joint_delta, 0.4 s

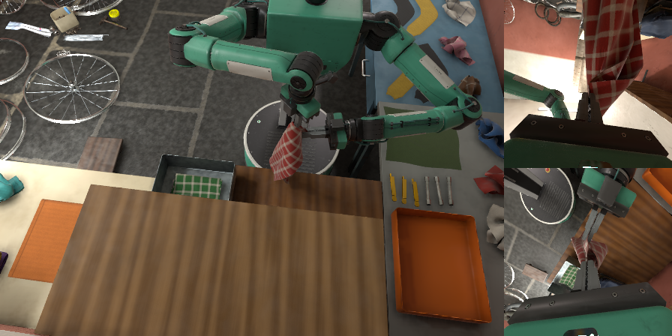R joints 117 19 -88 86 -64 102 -64, 553 -27 434, 0 0 -100, 72 70 0, 2. L joints 70 49 -69 120 123 -19 139, 528 8 345, 17 -98 -5, 98 17 0, 2. Torso joints 578. Base. Camera 1161 -70 1277, -46 -7 -88, -13 99 -1

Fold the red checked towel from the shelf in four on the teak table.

R567477470432555520459498 L611506479486518454575498 B500500500
